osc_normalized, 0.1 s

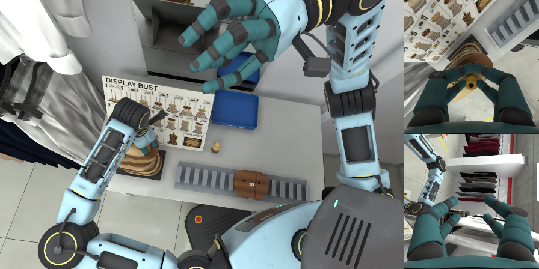R 365 141 767, -12 96 -25, -2 25 97, 44, tips 19 -30 131, 19 30 131, -19 30 131, -19 -30 131. L 460 259 275, 0 0 -100, -95 -32 0, 0, tips 19 9 126, 19 -3 124, -19 -17 129, -19 16 130. Base. Camera 203 226 1006, 28 -20 -94, -35 -93 9

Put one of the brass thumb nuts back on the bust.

[0.000, 0.000, 0.000, 0.000, 0.000, 0.000, 0.19, 0.000, 0.000, 0.000, 0.000, 0.000, 0.000, 0.000, 0.000, 0.000, 0.000, 0.000, 0.000, -0.027, 0.008, 0.000, 0.000, -0.002, -0.337, 1.00, 0.000, 0.000, 0.000, 0.000, 0.000, 0.000, 0.000, 0.000, 0.000, 0.000, 0.000, 0.000, 0.000, 0.000, 0.000]
